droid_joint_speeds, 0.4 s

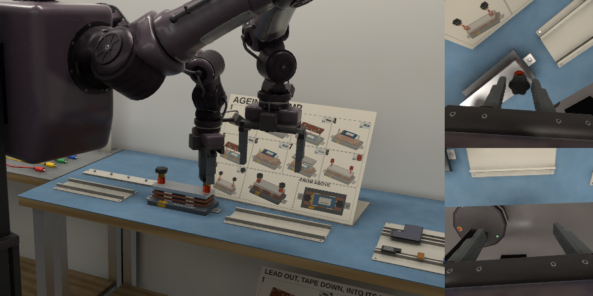R joints -31 128 28 122 -65 22 127, 410 -297 202, 0 0 -100, 31 -95 0, 110. L joints 97 -1 -111 72 -71 13 -44, 499 -50 91, 0 -1 -100, -48 -88 0, 41. Torso joints 730. Base. Camera -566 -924 549, 76 59 -27, 62 -78 4

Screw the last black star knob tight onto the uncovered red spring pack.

[-0.01, 0.00, 0.00, 0.00, 0.00, 0.00, 0.00, 0.00, -0.02, 0.00, 0.02, -0.03, -0.03, 0.00, 2.13, 0.63, 0.001, 0.000, 0.000, 0.000]
